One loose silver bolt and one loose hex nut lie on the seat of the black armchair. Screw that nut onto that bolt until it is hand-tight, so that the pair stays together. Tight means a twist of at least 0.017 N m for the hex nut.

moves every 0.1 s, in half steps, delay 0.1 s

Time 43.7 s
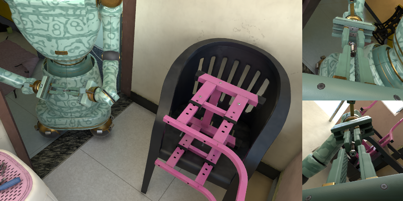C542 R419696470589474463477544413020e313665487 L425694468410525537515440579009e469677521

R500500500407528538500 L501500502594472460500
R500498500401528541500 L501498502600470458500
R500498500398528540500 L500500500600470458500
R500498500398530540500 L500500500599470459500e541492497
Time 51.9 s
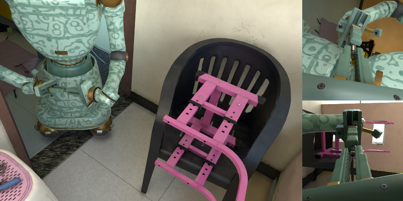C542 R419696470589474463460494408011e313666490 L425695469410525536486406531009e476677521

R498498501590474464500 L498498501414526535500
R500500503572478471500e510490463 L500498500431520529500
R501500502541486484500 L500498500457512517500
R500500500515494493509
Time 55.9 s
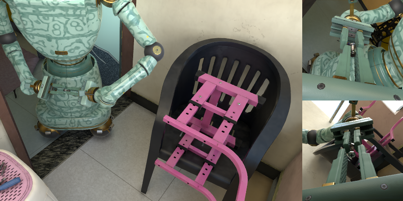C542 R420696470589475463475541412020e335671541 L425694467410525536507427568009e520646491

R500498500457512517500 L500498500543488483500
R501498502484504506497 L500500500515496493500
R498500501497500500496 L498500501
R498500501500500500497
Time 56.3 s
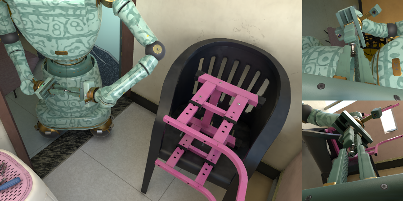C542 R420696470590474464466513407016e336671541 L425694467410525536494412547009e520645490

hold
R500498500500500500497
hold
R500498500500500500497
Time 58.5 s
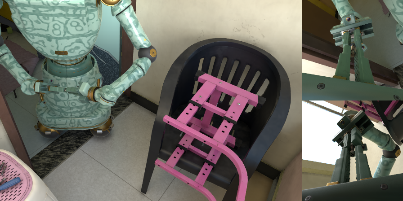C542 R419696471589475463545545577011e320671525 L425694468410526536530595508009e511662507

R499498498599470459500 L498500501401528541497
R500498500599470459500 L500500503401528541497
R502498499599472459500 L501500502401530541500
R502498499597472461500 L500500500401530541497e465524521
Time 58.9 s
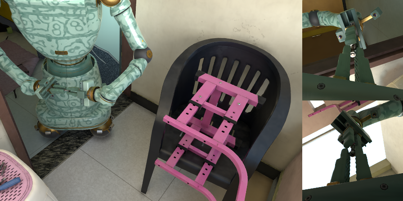C542 R419696470590474463528468591011e316671518 L425694468410525536498579439009e506666512

R499498498597470461500 L498500501401530541497
R499498498597470461500 L498500501402528542497
R500498500599470459500 L500500500401528541497
R500498500598472458500 L501500502403528539500
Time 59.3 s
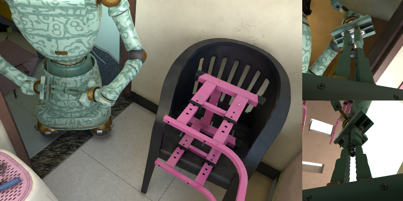C542 R419696470590475463495412547011e313670510 L425694468410525536467514407009e498671516

R500498500598472458500 L498500501403530539500e457518515
R500498500597470461500 L498500501401530541500
R500498500597470461500 L500500500401530541500
R500498500599472459500 L500500500401530541500
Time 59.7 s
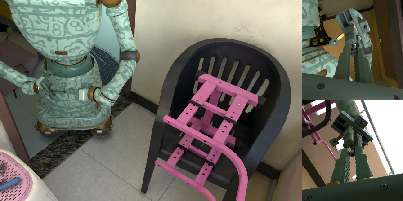C542 R419696470590475463465410475011e312668501 L425694468410525536456440433009e490674519

R500500500599472459500 L500500500401530541500e454512510
R500500500596470459500 L498500501403528539500
R500500500596470459500 L498498501403528539500
R501498502599472459500 L500498500401530541500e456508503
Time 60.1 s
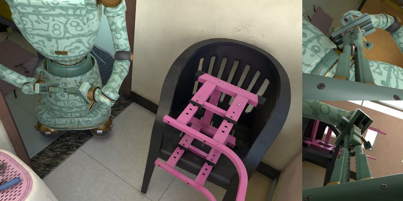C542 R420696470590474464456464418011e313666492 L425694469410525536473404501009e481676521

R501498502597472461500 L500498500404530541500
R500498500587474464508 L498500501413526536500
R500500500572478471500 L497500500428522529500
R500500500541488484500 L498498501457514517500
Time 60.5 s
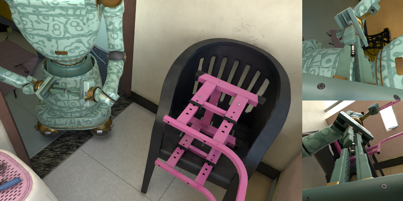C542 R420696470590474464473534410012e314665485 L425695469410525536504423564009e473677521

R501498502516496494500
hold
hold
hold
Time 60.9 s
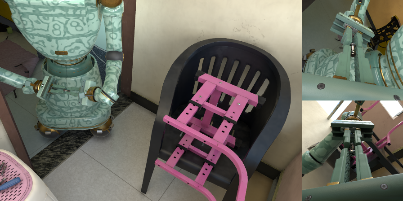C542 R420696470590475463478546414011e314664485 L425694469410525537510432572009e473677521

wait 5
R500500500499500498519 L498500501500500500508
hold
R500498500500500500500
R500498500
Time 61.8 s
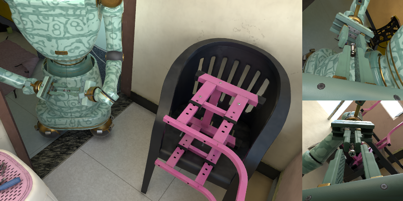C542 R420696470589474463478546414030e314665485 L424694469410525537510431572009e472677521

R497500503500500500497 L503498500
R490504506 L509496498
R475508511 L516498494502498496500
R459510516500500500503 L523506494503496487500e510498499
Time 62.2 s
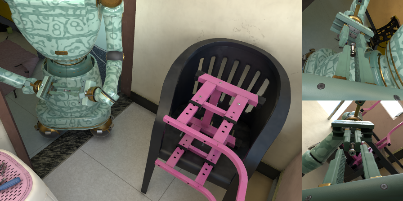C542 R418696471589474463478546414027e313664485 L426694468410526536510431572009e474677521

R448514522 L532518494507492474500e509498505
R444516523 L536532499512486459500e512500514
R453514518 L540544501514478444500
R467508514 L544554503516474435500
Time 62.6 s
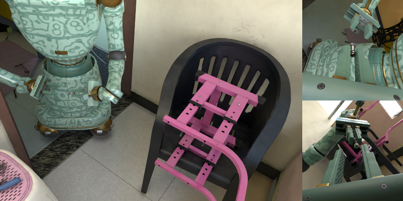C542 R407699475590475463478546414030e307662488 L432699468416543532488427567009e476677523

R482502510 L548558504518470431500e518498524
L552558506516468429500e529496523
L556552505512466430500e532494520
L561548504509464433500e518496519
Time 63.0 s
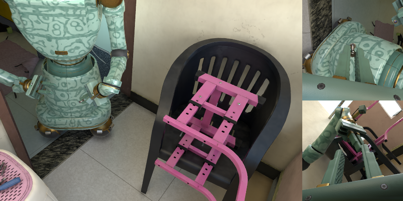C542 R404700477590474464478546414030e306661489 L443711469441577524439438550009e481676528

L564546504507462434500e503498519
R500500500 L566540505504462436500e493500516
L569536505500464438500
L572534502496464439500
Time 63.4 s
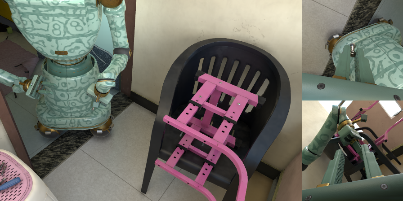C542 R404700476589474463478546414030e306661489 L456721470477596518407473526009e481676532

L575530500488462439500
L578528500484462440500e505498519
L581524497478464443500e507496520
L586522494473464442500
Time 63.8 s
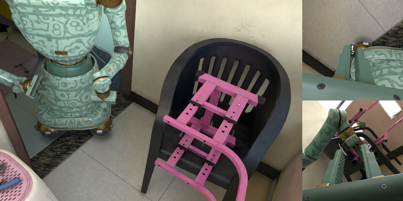C542 R404700476590474464478546414030e306661489 L472728470517598509402518499009e482675535

L589518494465464443500
L592516491458468446500
L592514488451472450500
L591512484444476455500
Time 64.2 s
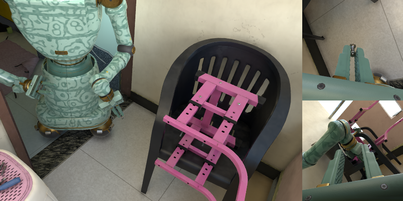C542 R404700476589474464478546414030e306661489 L492732468555583494420550466009e489673538

L590508483438480463500
L590506480435484469500
L589506478430490475500
L587504477427494481500
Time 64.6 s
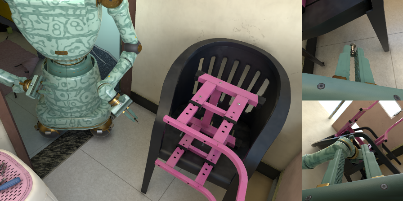C542 R404700476590474464478546414030e306661489 L511733464577557472442546433009e497670539

L584504476427498488500
L585504474432502494500
L588504468445504496500
L589506463463504499500
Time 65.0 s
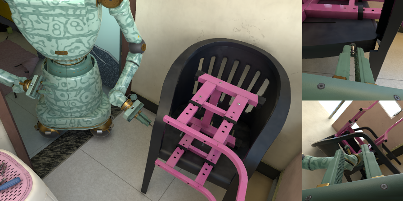C542 R404700476590474463478546414030e306661489 L530734459582528450445512417009e502669536

L582512461480502501500
L573516463
L557520471
L540520480
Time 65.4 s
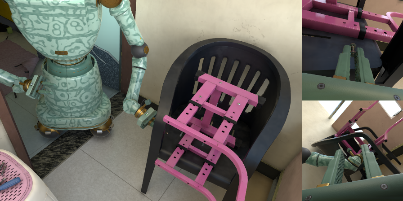C542 R404700476590474463478546414030e306661489 L546736451581521445444500417009e504668525

L521520488500500500500
L509516495
L503510500
L500506500
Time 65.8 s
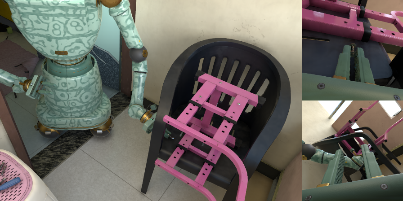C542 R404700476589474463478546414030e306661489 L551740449581521446444500417009e502669520

hold
hold
hold
L501498502500500500510
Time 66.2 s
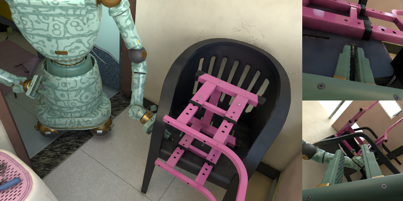C542 R404700476589474463478546414030e306661489 L551740449581521446444500417009e501669519

L500498500500500500504
L500500500500500500497
hold
hold
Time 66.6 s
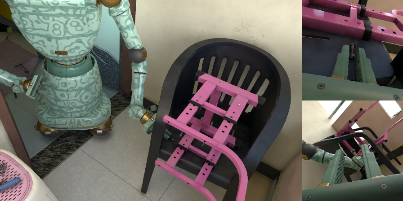C542 R404700476589474463478546414030e306661489 L551741449581521446444500417016e501669519

L500498500500500500497
hold
hold
hold
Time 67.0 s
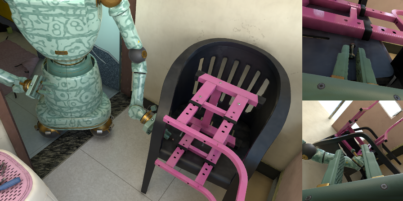C542 R404700476589474463478546414030e306661489 L551740449581521446444500417013e501669519

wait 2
L498498501500500500511
hold
L501500502
hold
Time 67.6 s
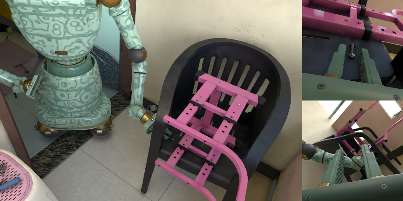C542 R404700476589474463478546414030e306661489 L551740449581521446444500417024e502669519

L500496500
L500492500
L497486503
L491480505
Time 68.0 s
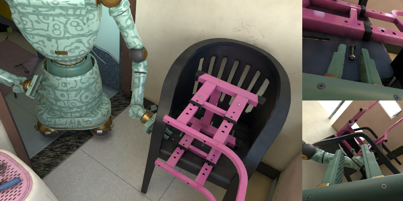C542 R404700476589474463478546414030e306661489 L550739449581521446444501417024e503669521

L477476514
L455478527
L433484538
L421488543e483506545
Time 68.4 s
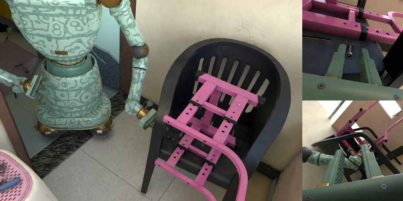C542 R404700476589474464478546414030e306661489 L542735454581521446444501417024e503669530

L428490539
L448492528497500500500
L470496517
L487498506
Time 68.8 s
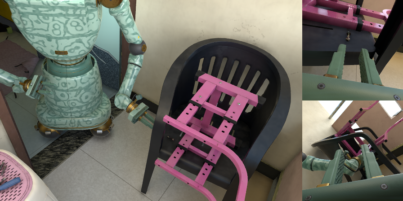C542 R404700476589474464478546414030e306661489 L530734460581521445444500417024e500669537

hold
hold
hold
hold
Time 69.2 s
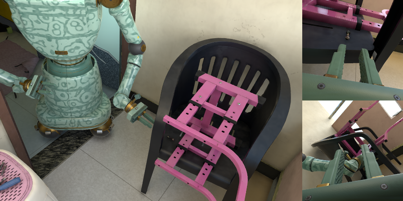C542 R404700476589474464478546414030e306661489 L530734460581521445444500417024e500669537

hold
hold
hold
hold
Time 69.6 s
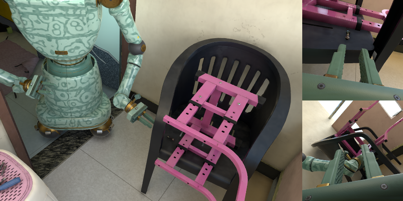C542 R404700476589474463478546414030e306661489 L530734460581521445444500417024e500669537

done
